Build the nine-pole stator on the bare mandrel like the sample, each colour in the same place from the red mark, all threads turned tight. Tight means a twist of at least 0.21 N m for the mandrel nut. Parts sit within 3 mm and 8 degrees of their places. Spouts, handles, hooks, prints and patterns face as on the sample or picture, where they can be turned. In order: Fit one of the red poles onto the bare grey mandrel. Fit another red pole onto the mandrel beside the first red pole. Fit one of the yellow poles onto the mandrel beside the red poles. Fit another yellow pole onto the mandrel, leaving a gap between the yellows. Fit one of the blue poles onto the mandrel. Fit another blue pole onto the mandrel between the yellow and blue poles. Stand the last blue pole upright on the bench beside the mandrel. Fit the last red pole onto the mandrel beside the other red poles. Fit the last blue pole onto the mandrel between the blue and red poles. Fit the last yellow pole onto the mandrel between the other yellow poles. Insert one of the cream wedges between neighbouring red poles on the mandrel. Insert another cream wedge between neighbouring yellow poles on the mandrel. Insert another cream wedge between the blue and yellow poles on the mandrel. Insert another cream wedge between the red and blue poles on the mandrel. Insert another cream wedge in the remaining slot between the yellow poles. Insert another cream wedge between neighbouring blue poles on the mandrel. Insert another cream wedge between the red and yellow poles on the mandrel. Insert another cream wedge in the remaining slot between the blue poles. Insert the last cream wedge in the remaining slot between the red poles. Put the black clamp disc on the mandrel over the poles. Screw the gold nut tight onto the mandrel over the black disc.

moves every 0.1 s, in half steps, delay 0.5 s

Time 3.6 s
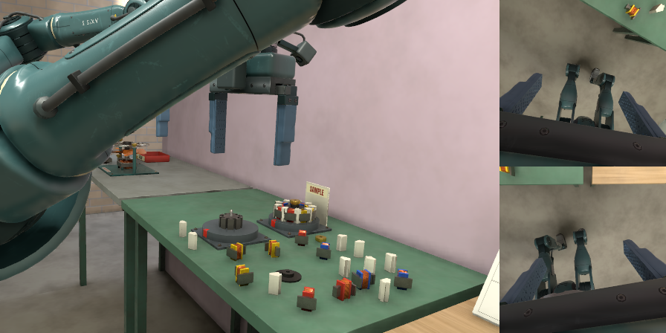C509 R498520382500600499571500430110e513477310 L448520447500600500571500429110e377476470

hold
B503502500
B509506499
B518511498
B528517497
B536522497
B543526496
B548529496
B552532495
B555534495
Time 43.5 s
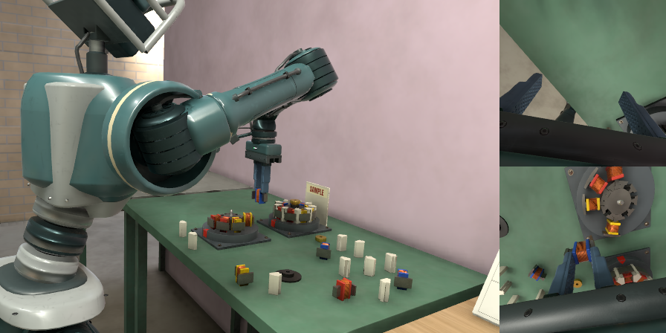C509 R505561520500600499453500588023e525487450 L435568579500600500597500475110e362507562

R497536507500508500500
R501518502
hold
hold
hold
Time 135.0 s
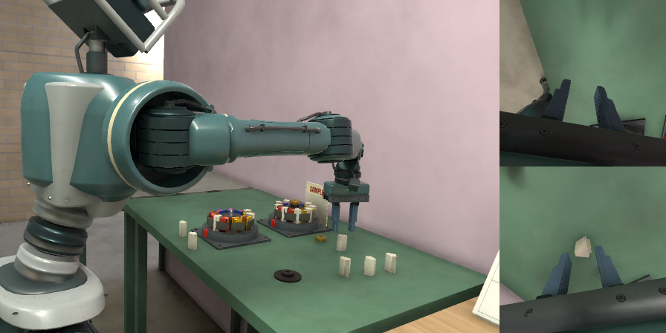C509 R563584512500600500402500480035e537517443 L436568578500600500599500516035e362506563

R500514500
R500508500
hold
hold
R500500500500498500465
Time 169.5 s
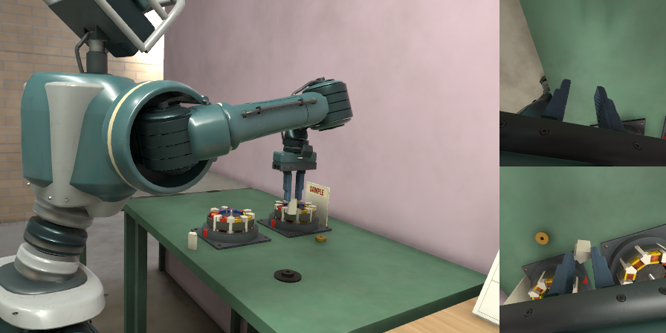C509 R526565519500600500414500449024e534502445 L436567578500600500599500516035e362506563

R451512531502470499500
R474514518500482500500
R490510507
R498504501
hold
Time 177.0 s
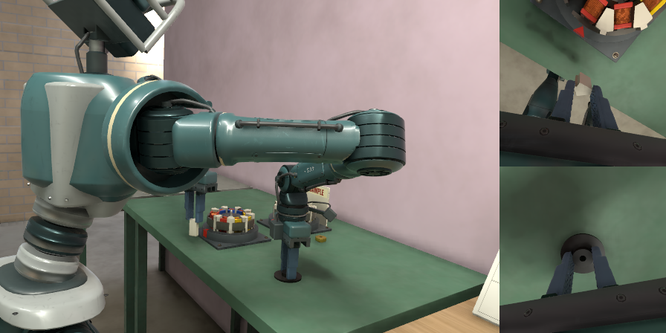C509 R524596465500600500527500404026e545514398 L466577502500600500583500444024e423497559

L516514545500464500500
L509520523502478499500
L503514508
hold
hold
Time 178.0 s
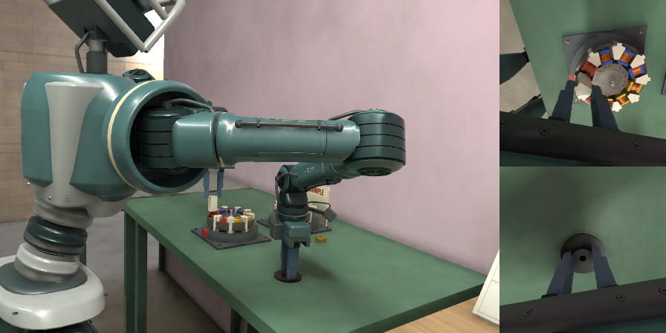C509 R524596465500600500527500404026e545514398 L476569526500600500598500521024e412494562

L500510500
L500514500
L500518500e506500498
L500522500
L500526500
L500530500
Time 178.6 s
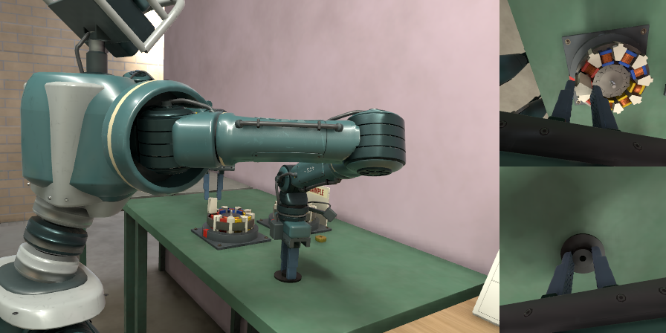C509 R524596465500600500527500404026e545514398 L475571526500600500598500520024e412495563

L498532501
R500500500 L498532501
L498528501
L498520501
hold
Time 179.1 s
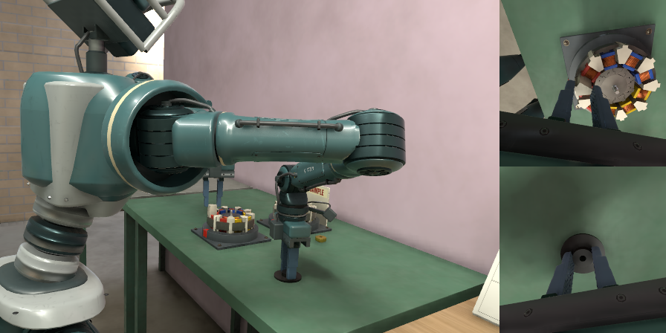C509 R524596465500600500527500404026e545514398 L475576526500600500598500520024e414497563

hold
L498506501
L500502500501500502511
hold
hold
hold
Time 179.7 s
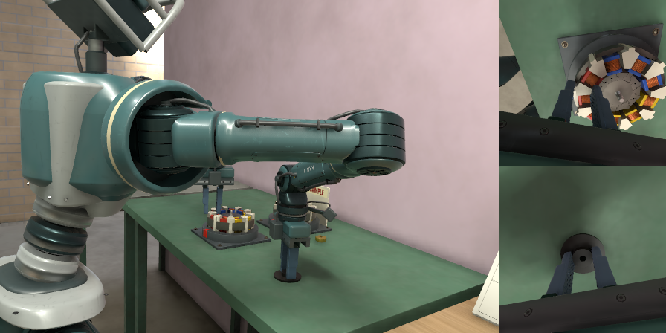C509 R524596465500600500527500404026e545514398 L475580526500600500598500520024e415499563

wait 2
R498484501 L500488500
R498466504500496500500 L499476503500498500500
R494446512500490500500 L492462510500492500500
R485434525500484500500 L482454523500484500500
R472430551500480500500 L468456542499476498500
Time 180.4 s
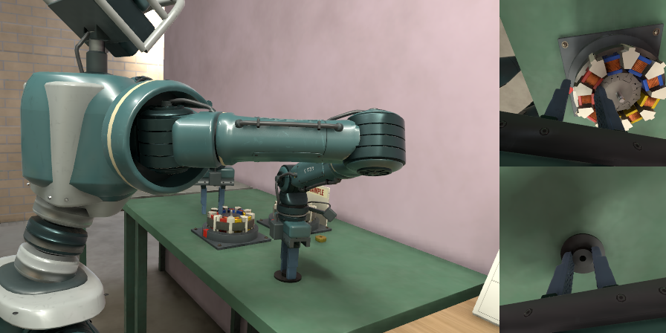C509 R524596465500600500527500404026e545514398 L475581526499600500598501520035e415499563

R458434573499478498500e499460579 L455464561500472500500
R450450586499476498500e492466601 L444476573500472500500e412494510
R447464593500476500500e485478605 L440482575500470500500e411500506
R445476596501476502500e478488608 L439488577500470500500e415510503
R445484599501476502500e470494608 L440492578501470502500e420516500
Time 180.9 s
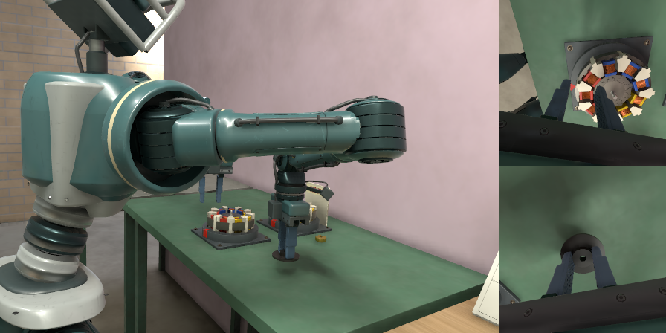C509 R522583469500600500535500406026e545510399 L473572529500600500596500528035e411496563

R445492599502476499500e463500604 L441496580501470502500e424518496
R443496600502476499500e456504601 L441498580500470500500e429522493
R444500598502476499500e450508596 L439500577500470500500e434522490
R446502594502476499500e446512586 L442502574501470502500
R455504582502478499500e446514574 L450504564501476502500
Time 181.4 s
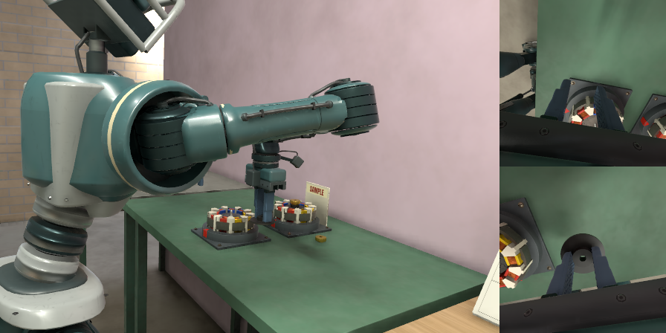C509 R507572493500600499556500417026e542502426 L457566550500600500584500554035e387496566

R463508569500482500500e450516561 L460506552500480500500
R476514546501488502500e467514537 L470508538500484500500
R489516522503494501500e485512517 L481510525501490502500
R497512507 L491506511
L499502503500498500500
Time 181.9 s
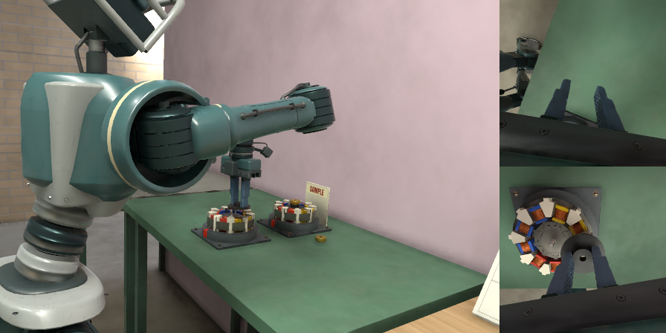C509 R492571520500600499573499432026e529504453 L441566571500600500566500576035e368502564

hold
hold
hold
hold
R503504501
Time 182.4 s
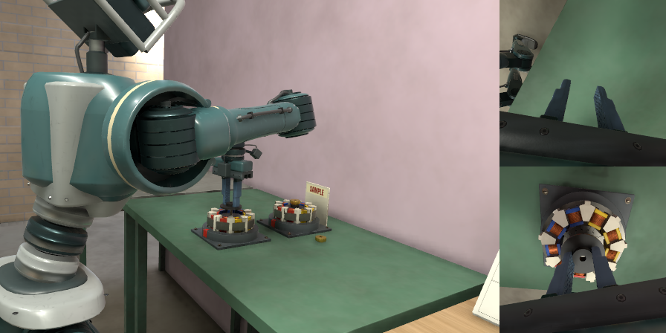C509 R487574528500600500578500438026e521507463 L436567578500600500558500582035e362504562

R503510501498500501500
R503512501
R500512500
R500512500
R500516500
R500516500
R500516500
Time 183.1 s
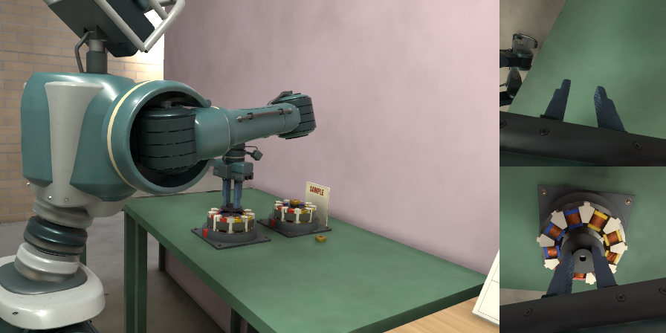C509 R488576529499600500578500438026e522508463 L436568578500600500557500582035e362505562

R500512500
R500508500
hold
hold
R500500500500500500513
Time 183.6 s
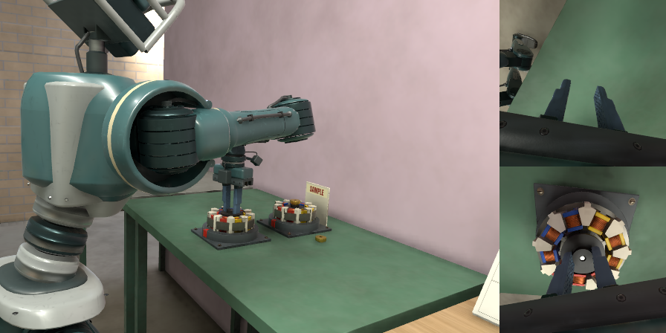C509 R488579529499600499578500438026e521510463 L436568578500600500557500582035e362504562

hold
hold
hold
hold
hold
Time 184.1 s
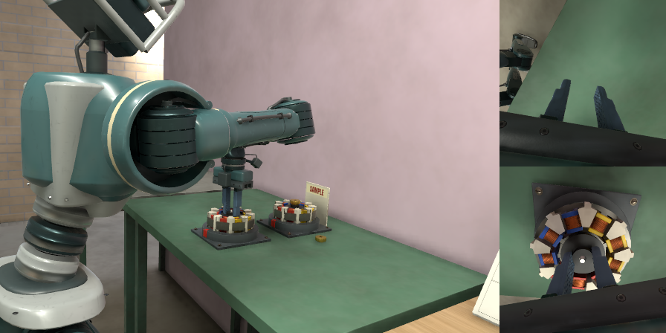C509 R488581529499600500578500438027e521511463 L436567578500600500557500582035e362504562

R500486500
R504474499500502500500
R529474499500508500500
R560480499500516500503
R591488498500524500500 L500500500
R608496498500528500500
R615500498500528500500
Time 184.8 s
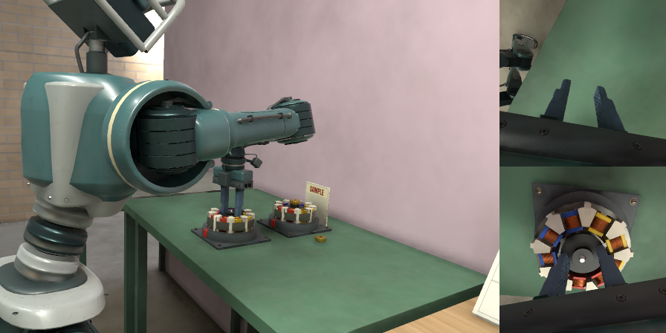C509 R488580529499600500578500438039e521511463 L436568578500600500557500582035e362504562

R617504497499528498500
R617508497501530497500
R615512498502530499500
R613522497502528499500
R605532497501528497500
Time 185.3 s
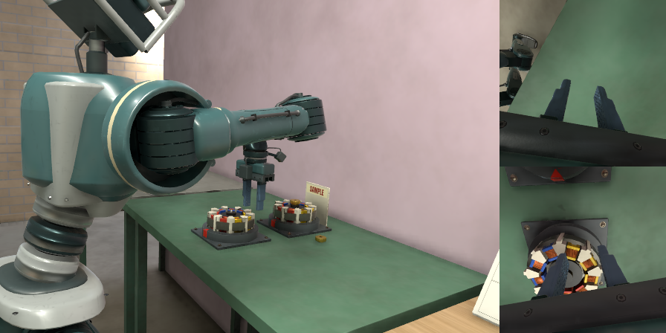C509 R506575528499600500567501425042e527509457 L436567578500600500557500582035e362505562

R584542498501526497500
R562550498499522498500
R534548500499514498500
R511536502502508499500
R501520502
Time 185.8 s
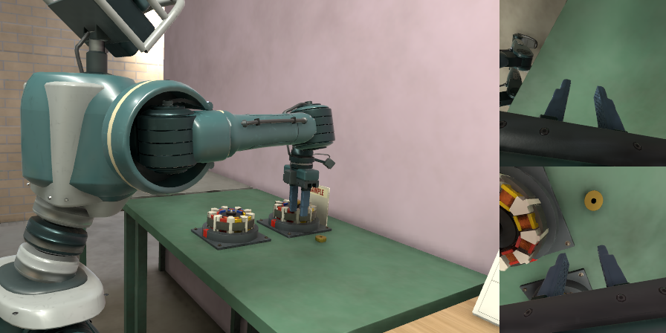C509 R538578528499600500543501410042e530514454 L436567578500600500557500582035e362505562

hold
hold
hold
hold
R499514503
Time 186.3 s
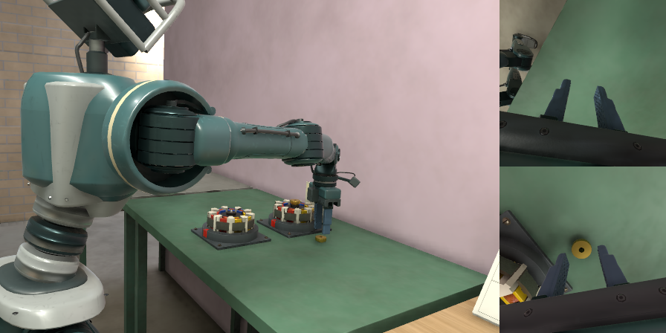C509 R552590528499600500527500404042e526522458 L436568578500600500557500582035e362505562

R499528503
R498530501
R498520501
R500510500
hold
R500500500
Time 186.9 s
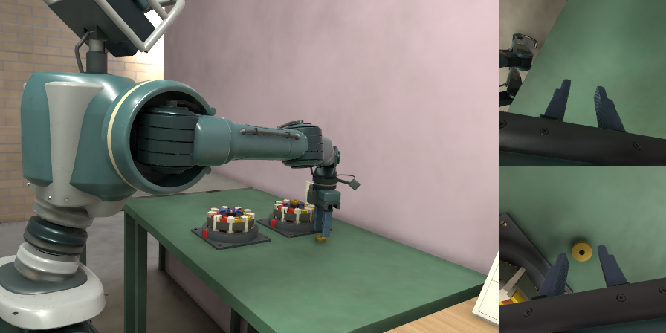C509 R552592528500600500526500404042e526523458 L436567578500600500557500582035e362505562

R500500500499500498460
R500500500499500498460
R500500500500500500460
R500500500
hold
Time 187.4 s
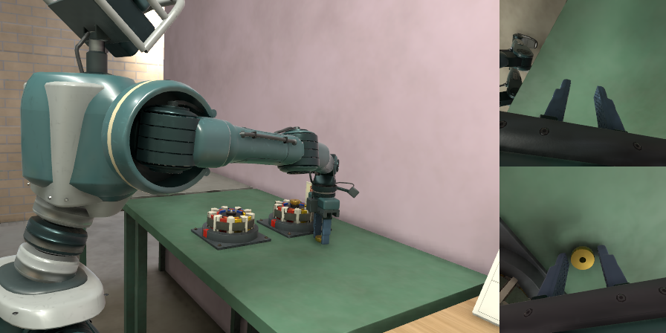C509 R552597528500600500526500404042e525526460 L436567578500600500557500582035e362505562

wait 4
R498482501500494500500
R496462501500486500500
R486440500500470500500
R468426500498454501500
R440424501498440501500
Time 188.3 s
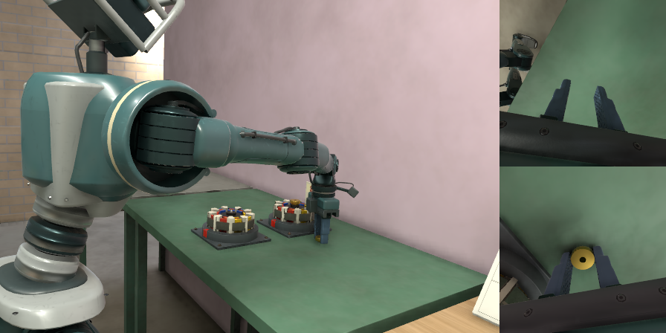C509 R552597528500600500526500404031e525526460 L436567578500600500557500582035e362505562

R413434502498434501500
R396450501498430501500e505454489
R389466502498430501500e497464499
R383480503498430501500
R381488504498432501500
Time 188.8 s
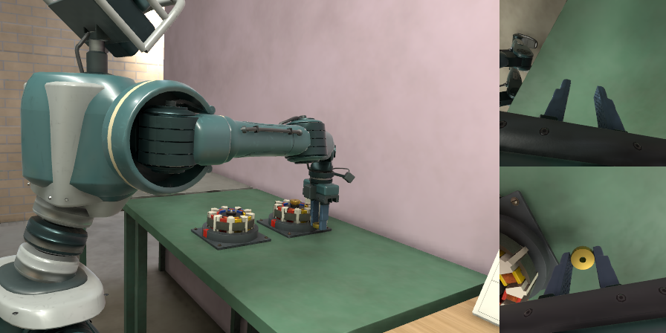C509 R548585528500600500547500412031e528519456 L436567578500600500557500582035e362505562

R380496503498430501500
R385500502498432501500
R396502501500440500500
R412506500500450500500
R441514499499464503500
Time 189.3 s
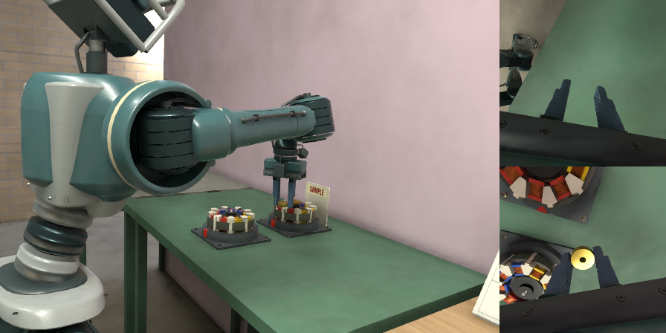C509 R521572528500600500591500459031e529508454 L436567578500600500557500582035e362505562

R470518502499480503500
R488512501500492500500
hold
R500500500
hold
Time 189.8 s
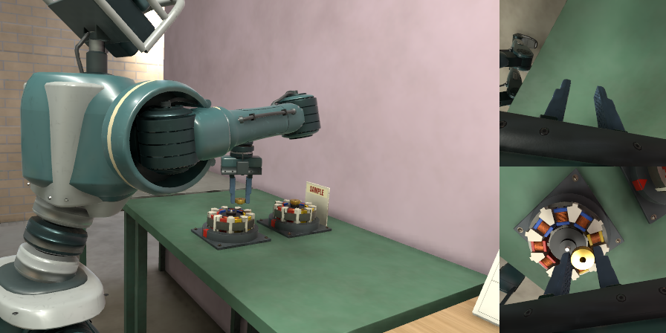C509 R491572528501600500598499518031e523508461 L436567578500600500557500582035e362505562

hold
R503504501501500502500
R503506501502500503500
R502508499
R500508500
R500508500
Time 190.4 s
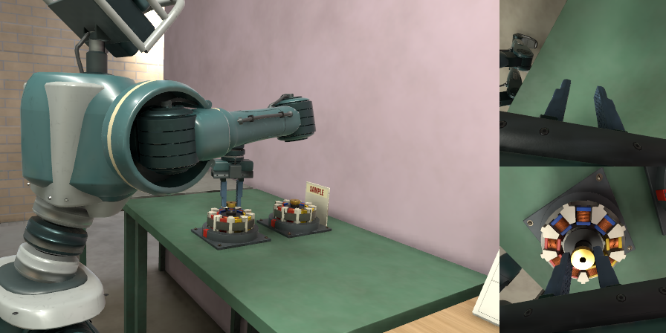C509 R487575528500600500596500527031e522509463 L436567578500600500557500582035e362505562

hold
R500502500
hold
hold
R500500500500544500500
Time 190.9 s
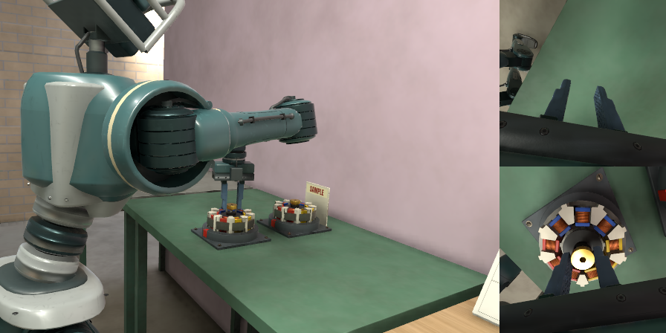C509 R488576528499600501596501527031e523511462 L436567578500600500557500582035e362505562

R500500500500590500500
R500500500500608500500
R500500500500608500500e497486499
R500500500502608499500
R500500500502608499500
R500500500501606502500
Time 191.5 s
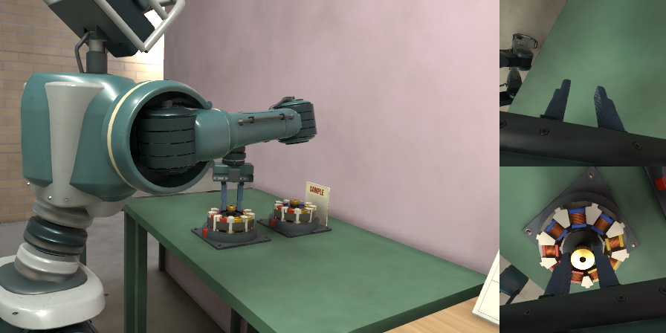C509 R488577529499600501600501504031e522511462 L436568578500600500557500582035e362505562

R500500500501606502500
R500500500501608502500
R500500500501608502500e493486505
R500500500502608499500
R501500502502610499500
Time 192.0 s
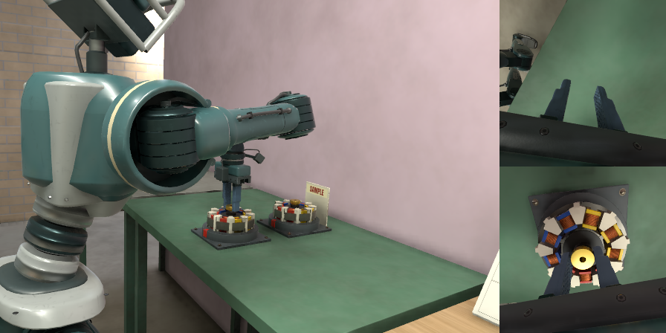C509 R488577529501600500556500417031e521508463 L436568578500600500557500582035e362504562

R501500502503610501500
R501500502503608501500
R503500501502608499500
R503500501500608500500e492482503
R503500501500608500500
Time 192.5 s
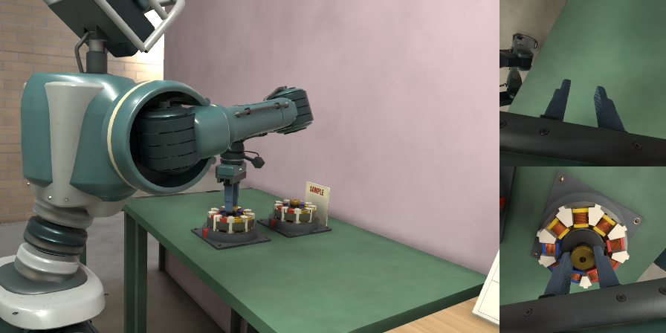C509 R488577529500600498459499409031e520505464 L436568578500600500557500582035e362505562

R503500501502608499500
R503500501502608499500
R503500501500608500500
R503498501501608502500
R504498502503608501500
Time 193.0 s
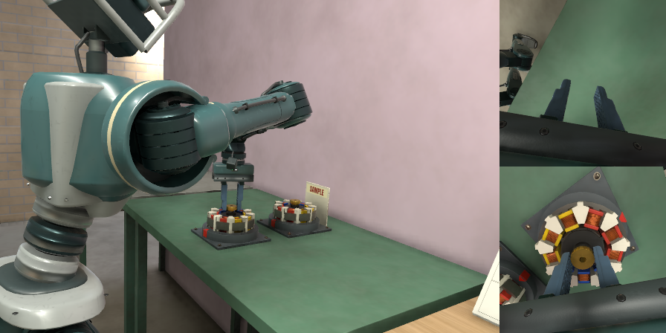C509 R487577529499600498401499488031e519502464 L436567578500600500557500582035e362505562

R504498502502608499500e488476501
R504498502503608501500
R504498502503608501500
R504498502502610499500
R504498502502608499500
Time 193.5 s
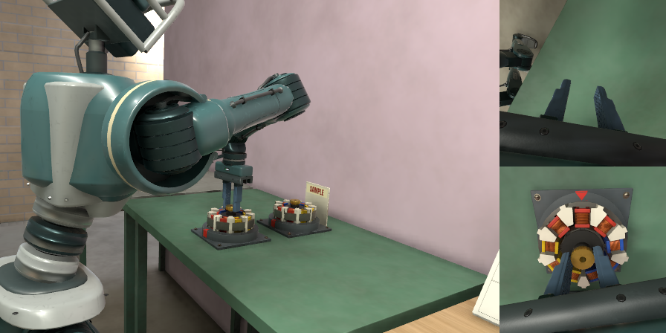C509 R487578528498600499438500578031e517498464 L436568578500600500557500582035e362505562

R504498502503600501510
R506498501502564499508
hold
hold
hold
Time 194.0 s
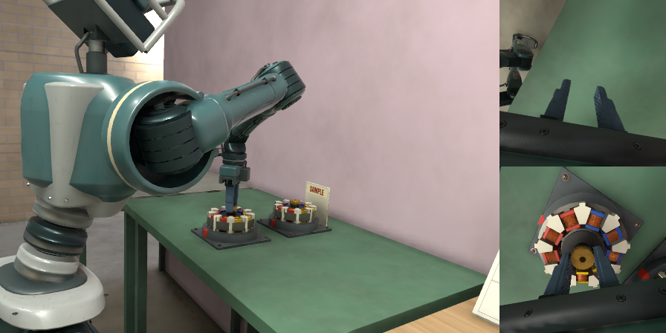C509 R487578528498600500534501594031e514493465 L436567578500600500557500582035e362505562

hold
R498500501500454500500
R498498501500410500500
R500498500500394500500
R499500498499394498500
R500502500499394498500e508518502
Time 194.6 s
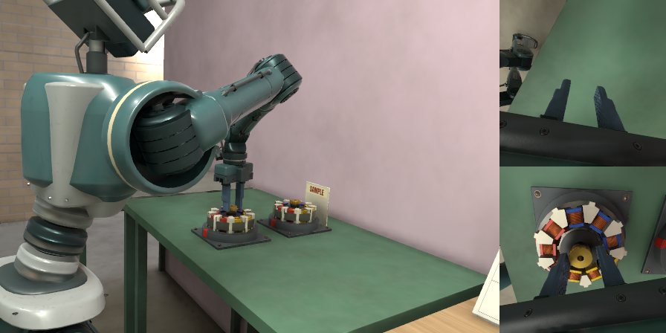C509 R488577529499600501567500574039e512490465 L436567578500600500557500582035e362505562

R500502500499392498500
R500500500500392500500
R500500500498392501500
R500500500499392498500
R498500501499392498500
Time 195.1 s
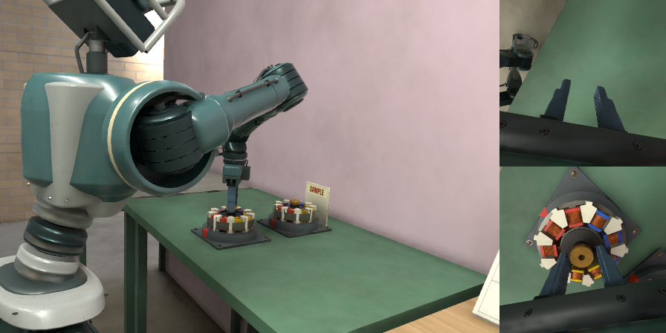C509 R488577529498600500500500600039e515494464 L436567578500600500557500582035e362505562

R497500499500392500500
R499502498500392500500
R500502500500392500500
R500500500499392498500
R500498500500390500500
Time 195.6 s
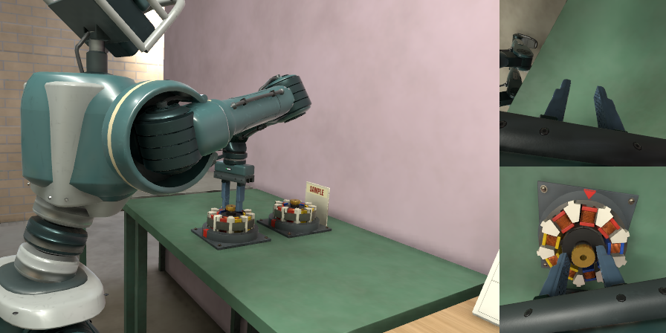C509 R488577529498600499415499552039e518499464 L436568578500600500557500582035e362505562

R499500498500392500500e505506497
R500502500500392500500
R500500500499392498500
R500500500499392498500
R500500500500392500500
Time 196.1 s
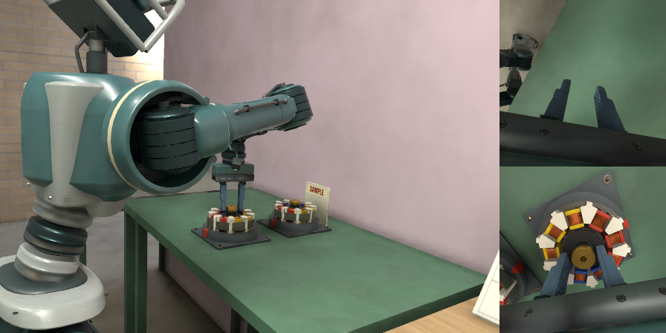C509 R488577529500600498411499454039e519504464 L436568578500600500557500582035e362505562

R500500500500392500500
R500500500499392498500
R499500498499392498500
R499502498500392500500
R500502500500392500500
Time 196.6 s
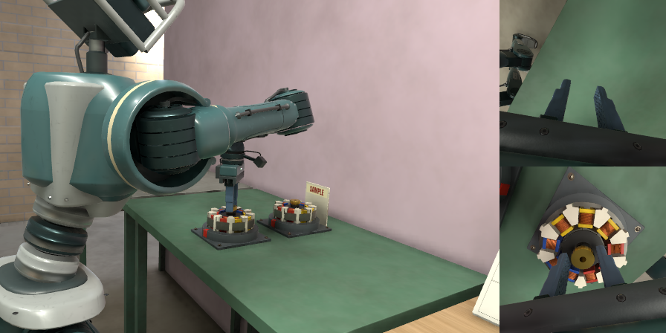C509 R488577529501600500493500400039e520507463 L436567578500600500557500582035e362505562

R500500500499392498500
R500500500499394498500
R500500500500400500500
R501500502500438500500
R500500500500478500500
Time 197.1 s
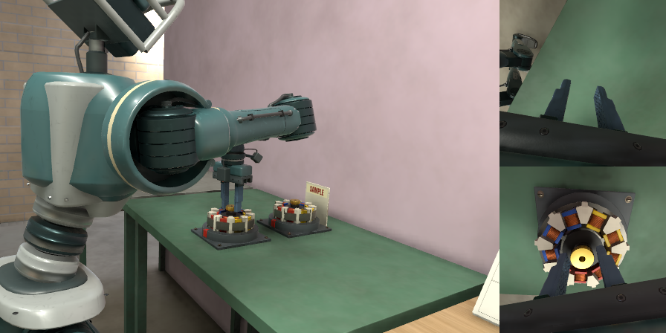C509 R488577528500600501582500442039e522510462 L436567578500600500557500582035e362505562

R500500500
R500500500500500500461
hold
hold
hold
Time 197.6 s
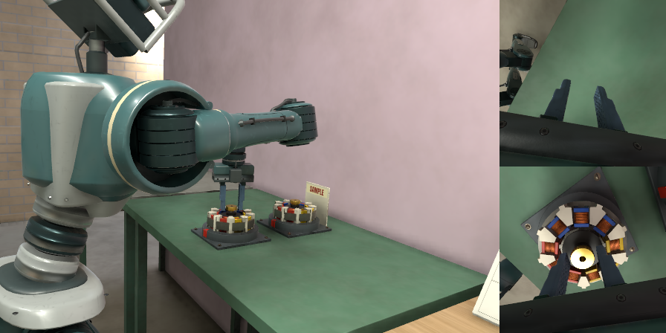C509 R488577529499600502597501526039e523512462 L436567578500600500557500582035e362505562

hold
hold
R500500500500546500500e497488502
R500500500500592500500
R500500500500608500500
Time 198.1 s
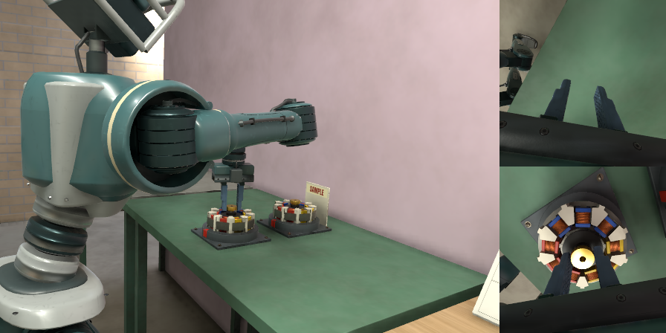C509 R488577528499600502596501528031e523512462 L436567578500600500557500582035e362505562

R500500500500608500500
R500500500500608500500
R501500502501608502500
R501500502501608502500e495490503
R501500502501608502500
R503500501501608502500
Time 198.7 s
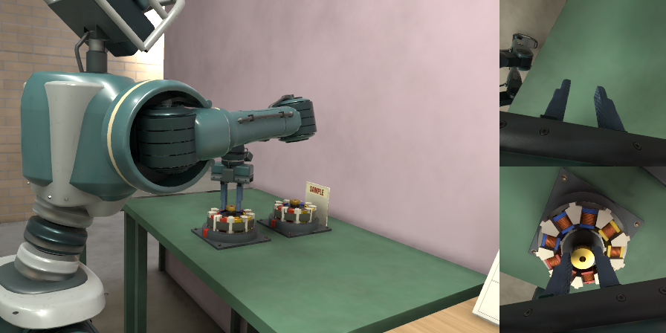C509 R488577528500600501593500464031e522510462 L436568578500600500557500582035e362504562

R503500501503608501500
R503500501502608499500e496484501
R503500501502608499500
R503500501502608499500
R503500501502610499500
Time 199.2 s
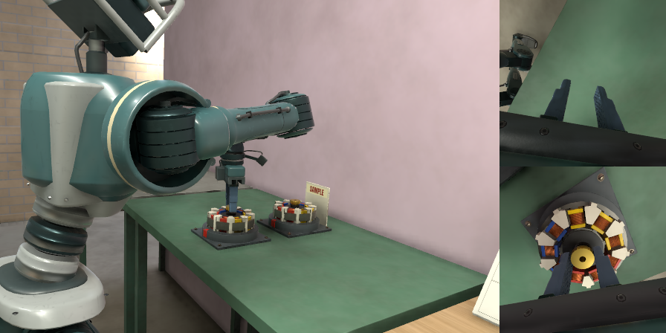C509 R487577529501600499518499402031e521508463 L436568578500600500557500582035e362505562

R503500501502608499500
R503500501502608499500
R503500501502608499500e494480499
R503498501502608499500
R503498501502608499500
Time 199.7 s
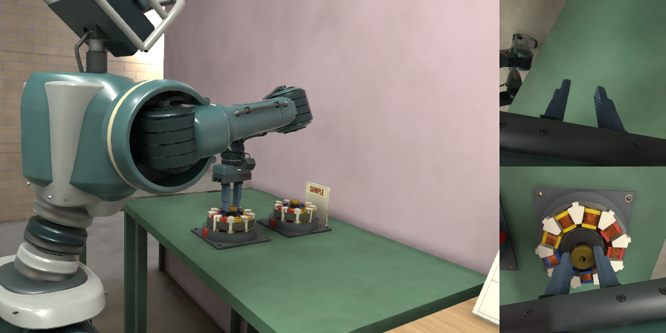C509 R487578529500600498426498433031e519505464 L436568578500600500557500582035e362504562

R503498501502608499500
R503498501502608499500
R503498501502608499500
R503498501500608500500e490476500
R503498501501608502500
